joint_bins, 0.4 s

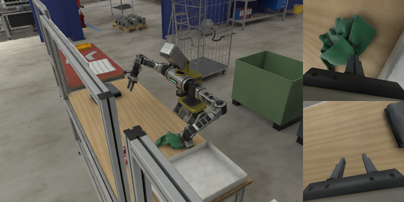R joints 114 60 -93 123 -93 87 64, 431 -222 1011, 42 0 -91, 0 -100 0, 50. L joints 90 92 -102 85 -60 83 -11, 340 471 844, 0 -49 -87, -1 87 -49, 3. Torso joints 334. Base. Camera 1058 1549 1977, -37 -78 -51, -89 46 -6

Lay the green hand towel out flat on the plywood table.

128 128 128 128 128 128 128 117 134 133 139 144 114 135 147 7 128 128 128 128
